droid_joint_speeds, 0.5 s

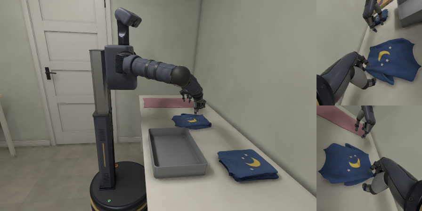R joints 86 42 -112 97 81 -23 0, 556 -99 145, 8 6 -99, 53 84 10, 26, tips 15 19 124, 15 76 125, 6 43 74, -10 40 66, -21 39 59. L joints 43 44 -52 97 71 -54 -21, 556 150 143, 8 -6 -99, -54 84 -10, 27, tips 15 -18 124, 15 -75 125, 7 -44 74, -10 -40 66, -21 -39 59. Torso joints 784. Base. Camera 135 -1159 592, 12 93 -35, 99 -12 4

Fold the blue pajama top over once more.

[-0.10, 0.09, -0.01, 0.21, -0.48, 0.08, 0.06, 0.73, 0.000, 0.000, 0.000, 0.000, 0.000, 0.000, 0.000, 0.000, 0.000, 0.000, 0.000, 0.000, 0.000, 0.000, 0.000, -0.14, 0.10, -0.05, 0.18, -0.06, 0.16, -0.26, 0.72, 0.000, 0.000, 0.000, 0.000, 0.000, 0.000, 0.000, 0.000, 0.000, 0.000, 0.000, 0.000, 0.000, 0.000, 0.000, -0.001, 0.000, 0.000, 0.000]
